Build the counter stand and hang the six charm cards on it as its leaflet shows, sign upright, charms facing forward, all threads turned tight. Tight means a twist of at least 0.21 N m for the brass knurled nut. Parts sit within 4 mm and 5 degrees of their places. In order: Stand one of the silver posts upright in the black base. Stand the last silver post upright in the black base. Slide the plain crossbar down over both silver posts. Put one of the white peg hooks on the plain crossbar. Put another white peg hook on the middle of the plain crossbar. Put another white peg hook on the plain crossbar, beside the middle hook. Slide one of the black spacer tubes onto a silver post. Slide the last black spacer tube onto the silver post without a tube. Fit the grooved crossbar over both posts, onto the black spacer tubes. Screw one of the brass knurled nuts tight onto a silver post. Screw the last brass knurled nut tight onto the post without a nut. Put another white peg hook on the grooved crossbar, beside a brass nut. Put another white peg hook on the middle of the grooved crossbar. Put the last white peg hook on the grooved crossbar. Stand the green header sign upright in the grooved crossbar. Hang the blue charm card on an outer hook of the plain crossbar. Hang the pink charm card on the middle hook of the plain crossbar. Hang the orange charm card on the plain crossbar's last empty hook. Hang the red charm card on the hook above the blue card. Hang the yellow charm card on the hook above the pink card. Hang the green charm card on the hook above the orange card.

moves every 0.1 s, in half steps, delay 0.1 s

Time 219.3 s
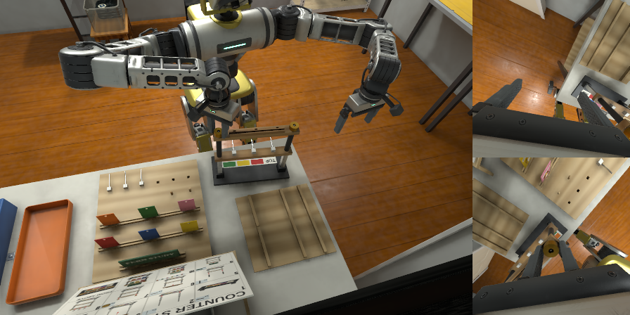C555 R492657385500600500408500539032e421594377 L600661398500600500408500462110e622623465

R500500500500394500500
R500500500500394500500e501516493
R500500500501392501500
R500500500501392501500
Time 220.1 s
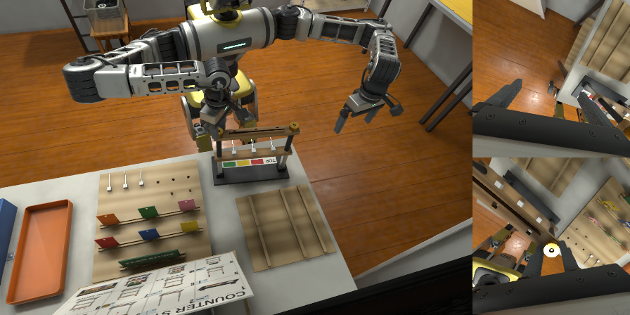C555 R492657385499600500463500407032e421601374 L600661398500600500408500462110e622623465

R500500500500394500500
R500500500500394500500
R500500500500392500500e500512497
R500500500500392500500
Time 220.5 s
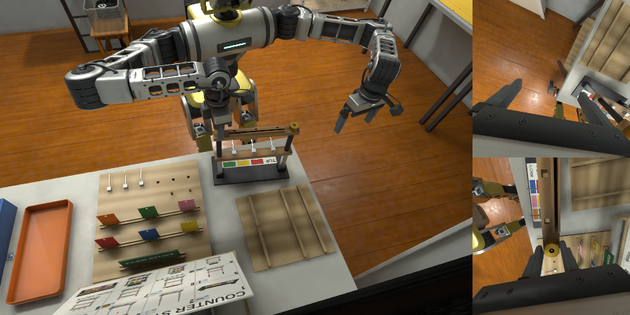C555 R493657385500600500540500408032e421604373 L600661398500600500408500462110e622623465

R500500500500392500500
R500500500500394500500
R500500500500394500500e500510497
R500500500500392500500
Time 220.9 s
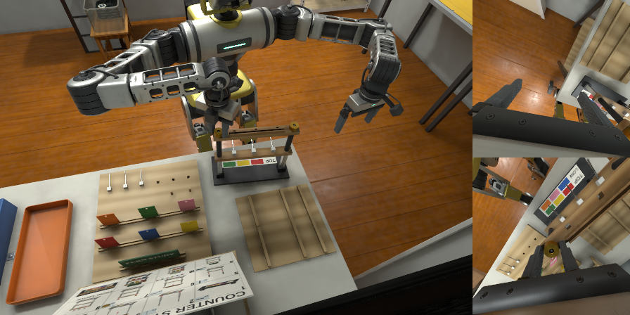C555 R493657385500600500593500465032e422608372 L600661398500600500408500462110e622623465

R500500500500392500500
R500500500500394500500e503510497
R500500500500394500500
R500500500500392500500
